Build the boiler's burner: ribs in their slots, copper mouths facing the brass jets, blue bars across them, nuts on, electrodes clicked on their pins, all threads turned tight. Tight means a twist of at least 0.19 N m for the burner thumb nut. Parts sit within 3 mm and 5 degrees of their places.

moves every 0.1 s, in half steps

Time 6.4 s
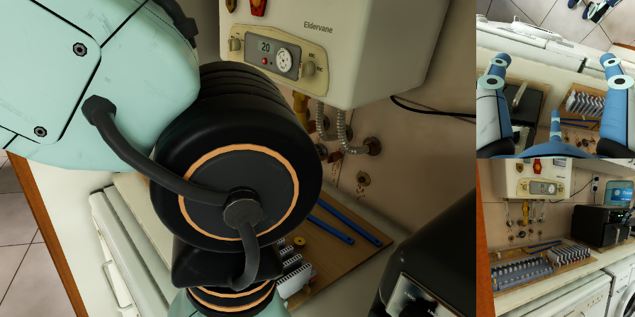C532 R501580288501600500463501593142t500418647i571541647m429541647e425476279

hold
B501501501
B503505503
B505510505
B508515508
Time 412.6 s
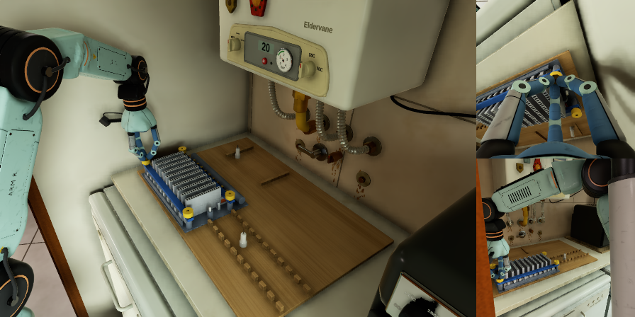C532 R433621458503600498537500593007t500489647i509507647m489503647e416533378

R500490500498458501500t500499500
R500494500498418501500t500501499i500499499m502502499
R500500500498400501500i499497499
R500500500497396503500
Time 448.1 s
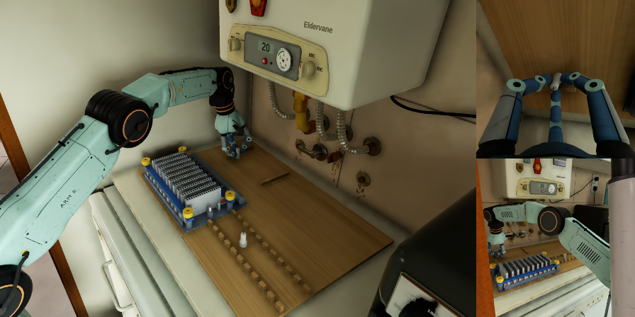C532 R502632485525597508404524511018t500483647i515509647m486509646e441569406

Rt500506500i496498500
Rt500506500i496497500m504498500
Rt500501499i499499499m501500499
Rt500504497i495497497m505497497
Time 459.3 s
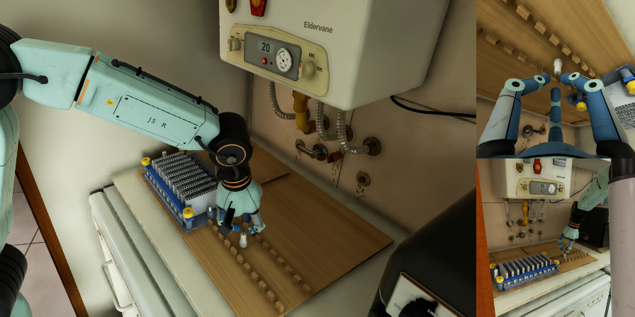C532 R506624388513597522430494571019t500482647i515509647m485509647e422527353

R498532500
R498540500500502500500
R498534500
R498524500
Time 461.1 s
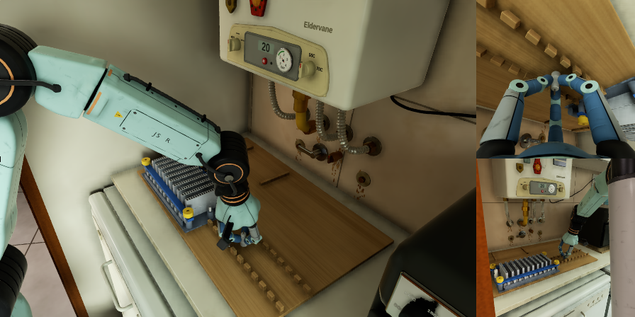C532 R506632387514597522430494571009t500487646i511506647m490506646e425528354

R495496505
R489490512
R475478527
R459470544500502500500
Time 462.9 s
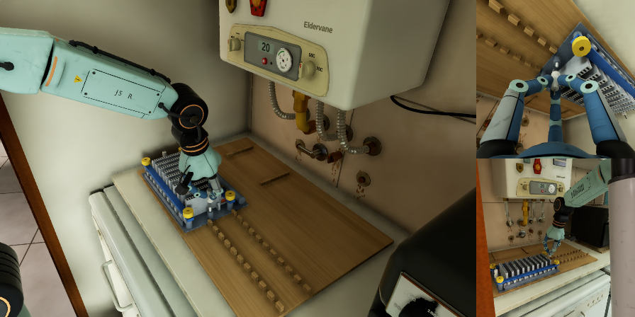C532 R485618409514597521433494574008t500487646i510506647m490505646e410524350

R503520505474500512500
R503522505481500510500
R500516500493500503500
R499510498
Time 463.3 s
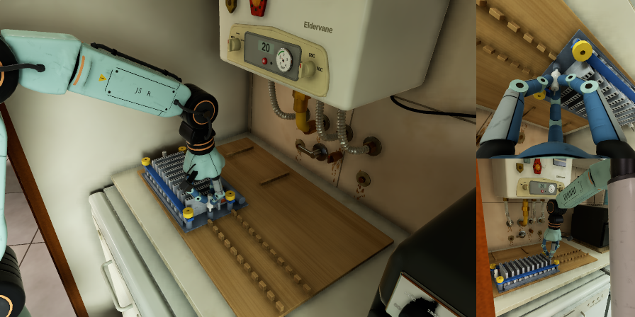C532 R485622410509599510433499574008t500487646i510506647m490505646e417526355

R500508500
R500510500
R500510500
R500510500
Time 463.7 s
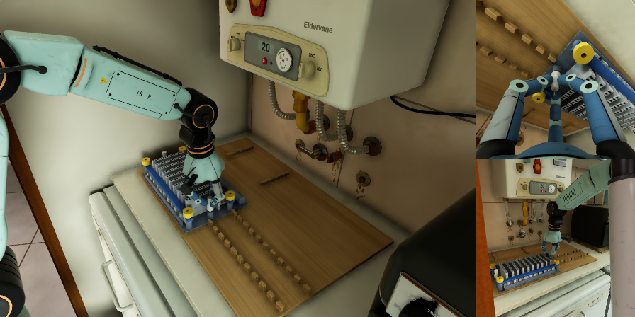C532 R485624410509599510433499574008t500487646i510506647m490505646e417526355

R500510500
hold
hold
R500500500
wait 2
R500506500
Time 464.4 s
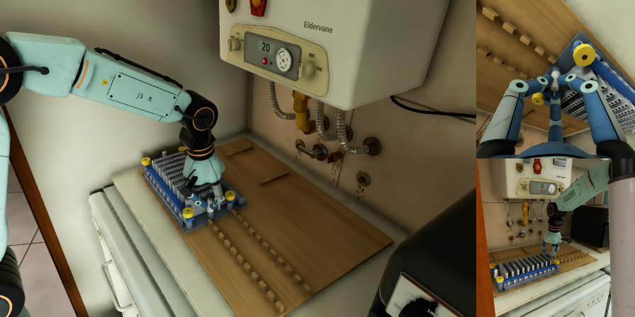C532 R485625410509599510433499574008t500487646i510506647m490505646e418526356

R500512500t500509496i490492494m508495496
R500516500
R500520500
R500524500t500509496m508494496
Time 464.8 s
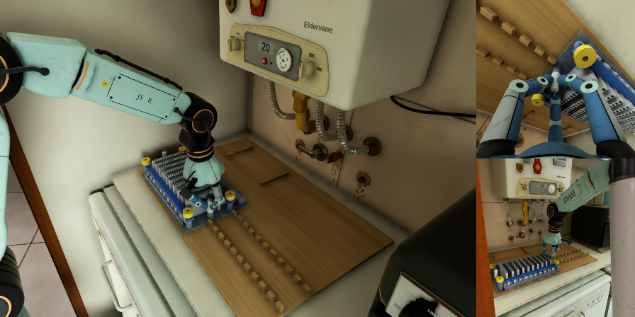C532 R485627410509599510433499574008t500488646i510506646m490506646e418526356

R500528500t500508496i489493494m511494494
R502532500
R502534500
hold
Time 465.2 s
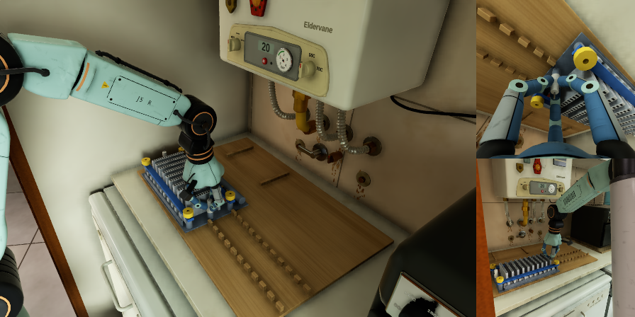C532 R485627409510599510433499574007t500488645i509507645m490505646e418527356

hold
R501518502
R501504502
R501498502
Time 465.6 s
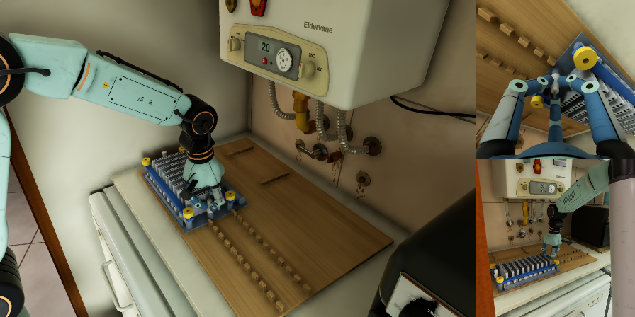C532 R485627409509599510433499574008t500488645i509507646m489505646e418527356

R502494500
hold
hold
R500496500
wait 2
R500500500
Rt500506497i491494495m508495495
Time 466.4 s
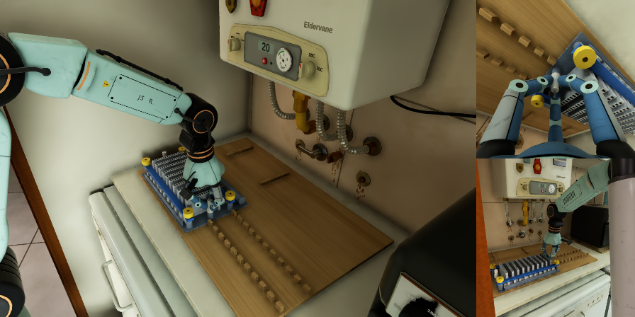C532 R485627410509599510433499574009t500487646i510507646m489506647e418527356

Rt500502499i497498499m503498499
R502500500t500499500i501501500m499501500
Rt500497500i502501500m498502500
Rt500498500
Rm499501500
Rt500501500
R500494502m499501500
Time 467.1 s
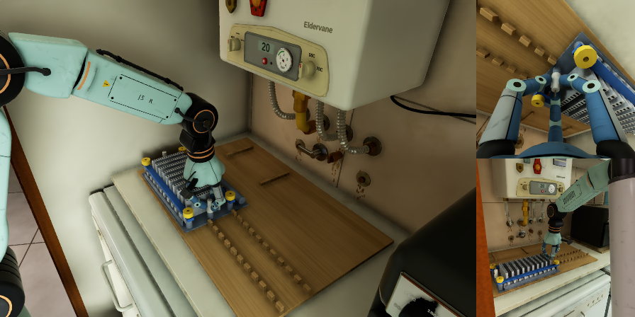C532 R485627410509599510433499574013t500485646i512508647m488506646e418527356

R500486502
R498470500m499501500
R499456496
R493442486498500501500
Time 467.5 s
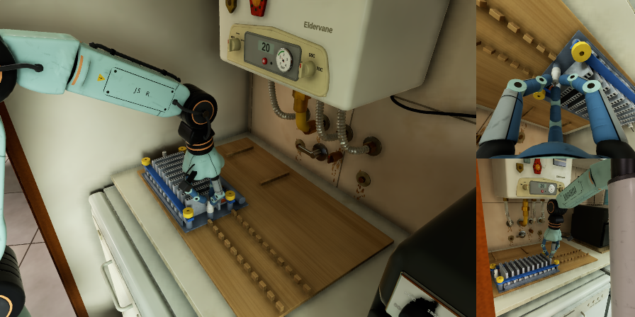C532 R485620409509599510433499574013t500485646i512508647m487507646e416526354

R488436474497500503500t500494500i506503500m495503500
R480438456495500505500t500482500i516509500m485509500
R471446442492500506500t500478500i520511500m482511500
R463448430492500508500i515508500
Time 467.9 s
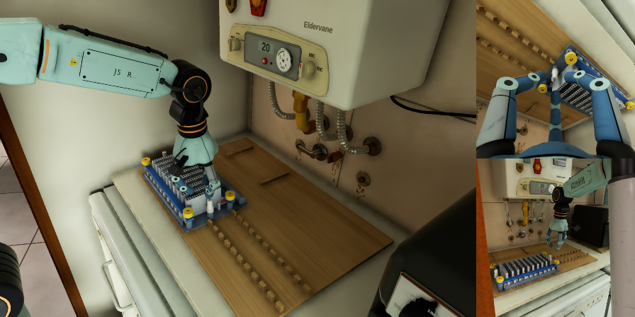C532 R482609402507600507433499574035t500474646i521513647m479512646e408523348

R462450425492500508500
R467458431492500506500
R472468444492500506500
R481478460m499500500
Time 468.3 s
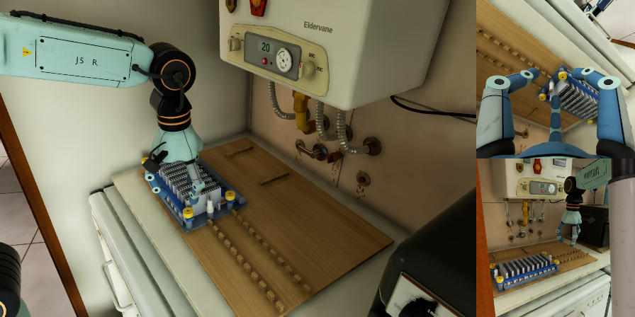C532 R473598386501600501433500575059t500462646i532519647m468519646e397522343

R487486476497500503500
R495494488
hold
hold
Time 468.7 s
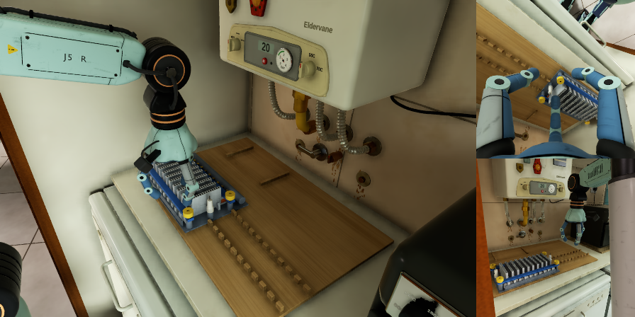C532 R471596382500600500433500575059t500462646i532519647m468518646e395522342

hold
hold
hold
hold
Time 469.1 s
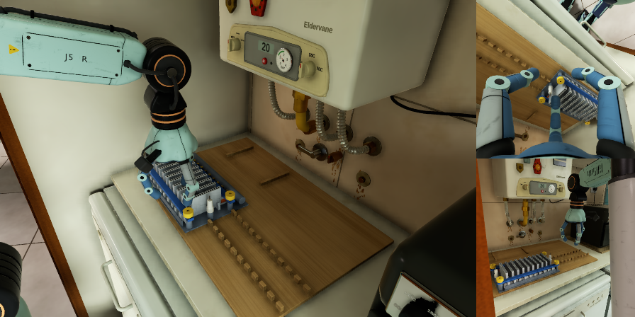C532 R471596382500600500433500575059t500462646i532519647m468518646e395522342

hold
hold
hold
hold
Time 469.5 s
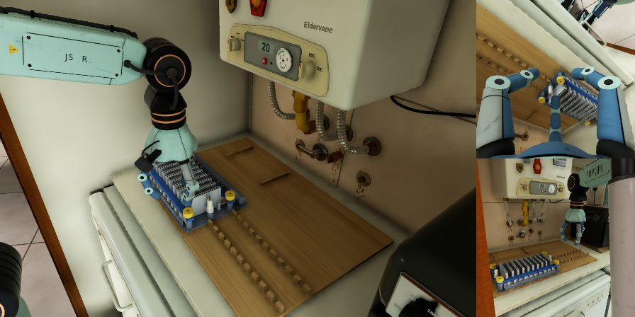C532 R471596382500600500433500575059t500462646i532519647m468518646e395522342

done
